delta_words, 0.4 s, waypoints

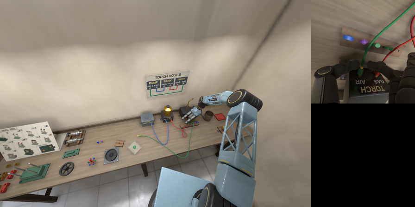R 415 975 726, -24 97 -6, -86 -24 -45, 17, tips 0 -21 158, 30 122 159, 0 20 160, -30 121 160. Base. Head 15 45. Camera 1814, 0 71 71, 100 0 0

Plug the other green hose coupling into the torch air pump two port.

R right 0 open 1t500498500i500502499m500501499r500504496 B500500500
